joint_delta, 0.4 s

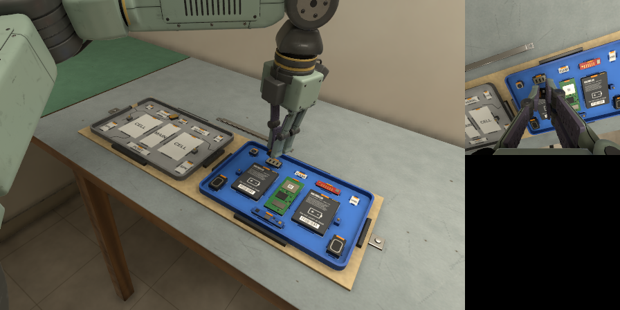R joints -30 102 81 103 76 95 -37, 677 -192 61, 0 0 -100, -60 -80 0, 10. Torso joints 588. Camera 219 -205 381, 77 16 -62, 26 -96 7

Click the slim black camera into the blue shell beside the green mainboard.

R556473495479527516885490
